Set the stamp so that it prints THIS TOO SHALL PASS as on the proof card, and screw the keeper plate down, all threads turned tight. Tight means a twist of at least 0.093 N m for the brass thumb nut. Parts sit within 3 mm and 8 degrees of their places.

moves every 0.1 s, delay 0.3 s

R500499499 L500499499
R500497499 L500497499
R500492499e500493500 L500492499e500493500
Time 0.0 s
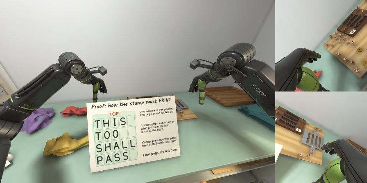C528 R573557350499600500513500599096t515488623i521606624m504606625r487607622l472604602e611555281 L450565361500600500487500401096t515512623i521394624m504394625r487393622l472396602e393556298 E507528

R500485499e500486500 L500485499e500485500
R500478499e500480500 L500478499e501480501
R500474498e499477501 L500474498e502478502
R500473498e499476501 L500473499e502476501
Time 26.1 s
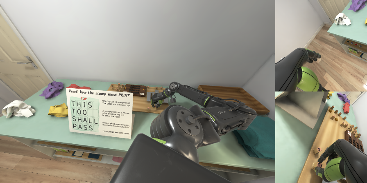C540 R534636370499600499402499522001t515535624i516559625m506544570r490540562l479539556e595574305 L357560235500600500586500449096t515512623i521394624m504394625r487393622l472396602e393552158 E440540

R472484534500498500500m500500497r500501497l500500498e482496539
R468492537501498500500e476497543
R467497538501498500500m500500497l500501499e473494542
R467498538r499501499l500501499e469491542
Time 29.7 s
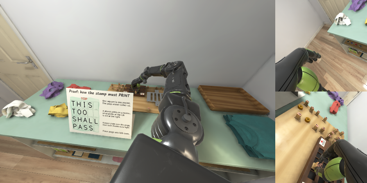C540 R495636416498600500401498517002t516535624i516559625m506545562r490543556l478542551e549555354 L358560234500600500586500449096t515512623i521394624m504394625r487393622l472396602e393552158 E440540

R501496498
hold
hold
hold
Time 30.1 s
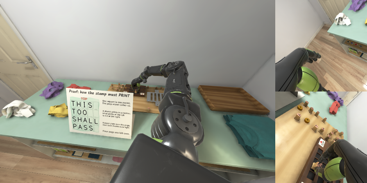C540 R495634416498600500402498517002t516535624i516559625m506545562r490543556l478542551e550555354 L358560234500600500586500449096t515512623i521394624m504394625r487393622l472396602e394552158 E440540

hold
hold
R501497498
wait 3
R500499499
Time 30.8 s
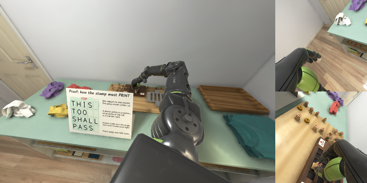C540 R495634416498600500401498517002t516535624i516559625m506545562r490543556l478542551e550555353 L358560234500600500586500449096t515512623i521394624m504394625r487393622l472396602e394552158 E440540

R500500499
R501501499e497503501
R501501499e498504500
R500501499e498504500
R500502499e498503501 Le499500501
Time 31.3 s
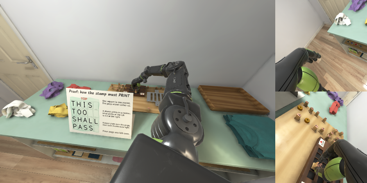C540 R495635416498600500401498517002t516535624i516559625m506545562r490543556l478542551e550555354 L358560234500600500586500449096t515512623i521394624m504394625r487393622l472396602e394552158 E440540

R501503498e496502501
R501503498e497502501
R500502498e498503500
hold
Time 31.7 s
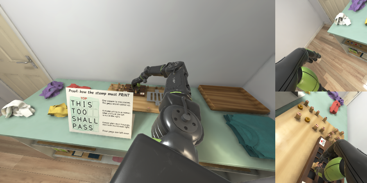C540 R495635416498600500401498517002t516535624i516559625m506545562r490543556l478542551e549556354 L358559234500600500586500449096t515512623i521394624m504394625r487393622l472396602e393551158 E440540

Rt502512496i501491497
hold
hold
Rt501506498i501495499
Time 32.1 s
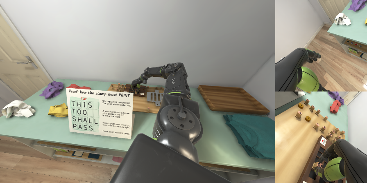C540 R495637416498600500402498517002t516535624i516559625m506545562r490543556l478542551e549557354 L358560234500600500586500449096t515512623i521394624m504394625r487393622l472396602e393552158 E440540

Rt500499500i500499500
Rt500498500i500502500
Rt500496500i500504500
Rt500496500i500504500
R500498499500500500500t500496500m500500501r500500501
Rt500497500m500500502r500499502l501498503
Rm500498507r500498506l501498505
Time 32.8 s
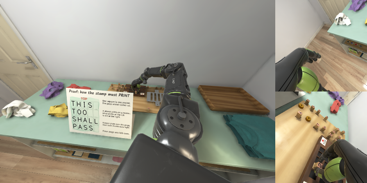C540 R495637416499600500401499517006t515533624i516562625m506545562r490543556l478542551e549557354 L358560234500600500586500449096t515512623i521394624m504394625r487393622l472396602e394552158 E440540

Rm500499505r500499504l500499504
Ri499500500m500499507l500499502
Rm500500505r500498503l500500502
Rm500500505r500498504
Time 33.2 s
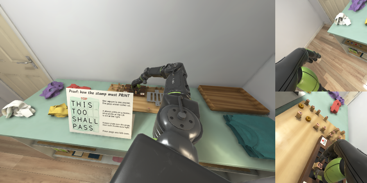C540 R495637416499600500401499517011t515529624i516565625m506544565r490542559l479540553e549557354 L358560234500600500586500449096t515512623i521394624m504394625r487393622l472396602e394552158 E440540

R501494499e503502498
R501486499r500500502l500500502e506501496
R504483501500504500500
R508485505500512500500r500501501
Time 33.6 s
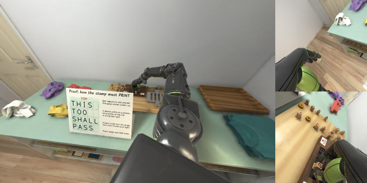C540 R495637416499600500401499517010t515528624i515565625m507543573r490539564l478539557e550557354 L358560234500600500586500449096t515512623i521394624m504394625r487393622l472396602e394552158 E440540

R512491509500519500500m500500501r500501501l501500501
R516495511500523499500
R518498512500525499500
R518498513501525500500
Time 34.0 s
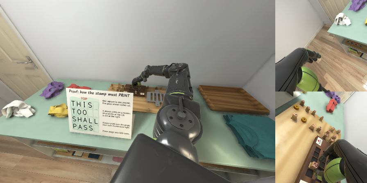C540 R497632417499600500403499525011t515528624i515565625m507543574r490540565l478539558e554557352 L358560234500600500586500449096t515512623i521394624m504394625r487393622l472396602e394552158 E440540

R517498513501526500500
R517498512500526500500
R518498512500526500500
R517498512500526500500
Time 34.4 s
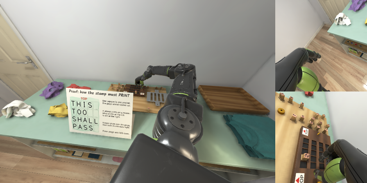C540 R505631423499600500419500558010t515528624i515565625m507543574r490540566l479539559e559557349 L358560234500600500586500449096t515512623i521394624m504394625r487393622l472396602e393552158 E440540

R517498513501526500500
R518498513501525500500
R518498513500525500500
R518498513500526500500
